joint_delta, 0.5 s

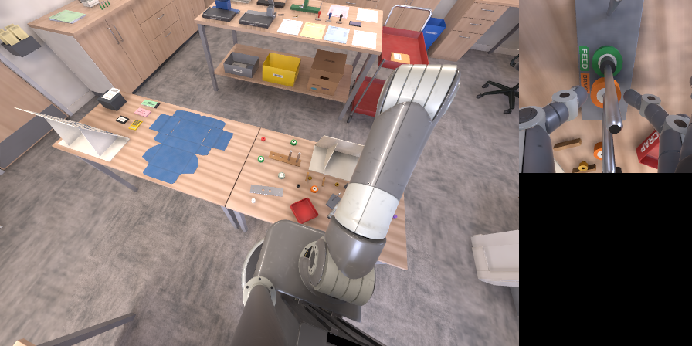R joints -1 46 -25 129 58 24 115, 414 -151 858, -2 1 -100, -93 36 2, 46, tips 0 -36 176, 30 108 169, 0 34 178, -30 107 170. Torso joints 871. Base. Camera 2 177 1722, 45 15 -88, 31 -95 0

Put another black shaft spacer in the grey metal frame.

R356395370539326581579491t500504500i500517487m500495500r500517486 B500500500
